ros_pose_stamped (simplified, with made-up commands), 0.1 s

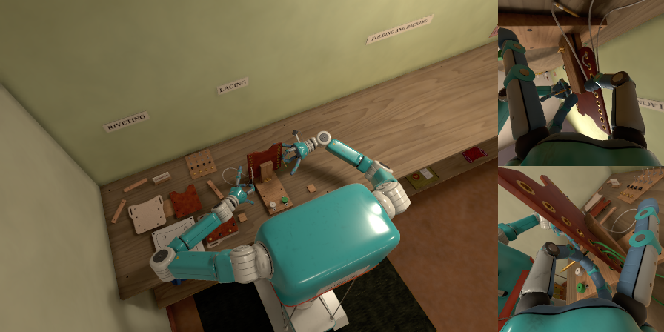R 459 -72 169, 0 99 -14, -1 -14 -99, 0, tips 0 -6 112, 90 0 114, 0 7 112, -89 0 114. L 422 118 132, 55 -75 -37, 60 66 -45, 18, tips 0 16 111, 94 0 110, 0 -16 111, -96 0 109. Base. Camera -244 330 1379, 51 -17 -84, -40 -92 -5
right_pose: {position: {x: 0.4594, y: -0.0723, z: 0.1690}, orientation: {x: -0.756, y: 0.003, z: 0.002, w: 0.654}}
right_gripper: {position: 0.0000}
right_thumb: {thumb_x: 0.0000, thumb_y: -0.0055, thumb_z: 0.1119}
right_index: {index_x: 0.0895, index_y: 0.0000, index_z: 0.1139}
right_middle: {middle_x: 0.0000, middle_y: 0.0067, middle_z: 0.1119}
right_ring: {ring_x: -0.0889, ring_y: 0.0000, ring_z: 0.1136}
left_pose: {position: {x: 0.4220, y: 0.1177, z: 0.1318}, orientation: {x: 0.180, y: 0.809, z: -0.370, w: 0.420}}
left_gripper: {position: 0.0183}
left_thumb: {thumb_x: 0.0000, thumb_y: 0.0158, thumb_z: 0.1114}
left_index: {index_x: 0.0941, index_y: 0.0000, index_z: 0.1104}
left_middle: {middle_x: 0.0000, middle_y: -0.0159, middle_z: 0.1111}
left_ring: {ring_x: -0.0960, ring_y: 0.0000, ring_z: 0.1086}
base: {forward: 0.0000, left: 0.0000, turn_left: 0.000}

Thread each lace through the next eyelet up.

right_pose: {position: {x: 0.4601, y: -0.0723, z: 0.1687}, orientation: {x: -0.756, y: 0.003, z: 0.002, w: 0.655}}
right_thumb: {thumb_x: 0.0000, thumb_y: -0.0034, thumb_z: 0.1104}
right_index: {index_x: 0.0895, index_y: 0.0000, index_z: 0.1140}
right_middle: {middle_x: 0.0000, middle_y: 0.0026, middle_z: 0.1096}
right_ring: {ring_x: -0.0890, ring_y: 0.0000, ring_z: 0.1136}
left_pose: {position: {x: 0.4323, y: 0.1033, z: 0.1185}, orientation: {x: 0.105, y: 0.825, z: -0.371, w: 0.414}}
left_gripper: {position: 0.0180}
left_index: {index_x: 0.0973, index_y: 0.0000, index_z: 0.1073}
left_middle: {middle_x: 0.0000, middle_y: -0.0151, middle_z: 0.1109}
left_ring: {ring_x: -0.0962, ring_y: 0.0000, ring_z: 0.1084}
base: {forward: 0.0002, left: 0.0000, turn_left: 0.000}
